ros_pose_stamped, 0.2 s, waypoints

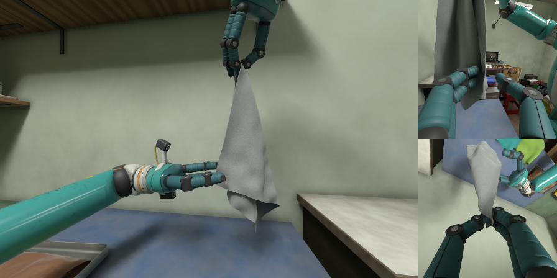R 511 0 1263, 41 28 -87, -56 83 0, 0, tips 0 -4 145, 12 0 145, -12 5 149. L 472 35 1051, -17 -98 13, -99 17 0, 28, tips 0 23 146, 12 -22 147, -12 -22 146. Base. Head 9 0. Camera 197 13 1117, 99 15 0, 15 -99 0
right_pose: {position: {x: 0.5114, y: -0.0003, z: 1.2634}, orientation: {x: -0.282, y: 0.924, z: 0.076, w: 0.246}}
right_gripper: {position: 0.0000}
right_thumb: {thumb_x: 0.0000, thumb_y: -0.0036, thumb_z: 0.1447}
right_index: {index_x: 0.0115, index_y: -0.0001, index_z: 0.1449}
right_middle: {middle_x: -0.0115, middle_y: 0.0053, middle_z: 0.1489}
left_pose: {position: {x: 0.4721, y: 0.0352, z: 1.0509}, orientation: {x: 0.424, y: -0.503, z: 0.486, w: 0.575}}
left_gripper: {position: 0.0281}
left_thumb: {thumb_x: 0.0000, thumb_y: 0.0231, thumb_z: 0.1457}
left_index: {index_x: 0.0115, index_y: -0.0224, index_z: 0.1469}
left_middle: {middle_x: -0.0115, middle_y: -0.0216, middle_z: 0.1465}
base: {forward: 0.0000, left: 0.0000, turn_left: 0.000}
head: {pan: 0.150, tilt: 0.000}

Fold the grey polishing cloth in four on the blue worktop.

right_pose: {position: {x: 0.5113, y: -0.0002, z: 1.2634}, orientation: {x: -0.283, y: 0.924, z: 0.075, w: 0.245}}
right_gripper: {position: 0.0003}
right_thumb: {thumb_x: 0.0000, thumb_y: 0.0161, thumb_z: 0.1333}
right_index: {index_x: 0.0115, index_y: -0.0131, index_z: 0.1379}
right_middle: {middle_x: -0.0115, middle_y: -0.0160, middle_z: 0.1369}
left_gripper: {position: 0.0282}
left_thumb: {thumb_x: 0.0000, thumb_y: 0.0231, thumb_z: 0.1459}
left_index: {index_x: 0.0115, index_y: -0.0226, index_z: 0.1464}
left_middle: {middle_x: -0.0115, middle_y: -0.0220, middle_z: 0.1465}
base: {forward: 0.0000, left: -0.0001, turn_left: 0.000}
head: {pan: 0.150, tilt: 0.002}
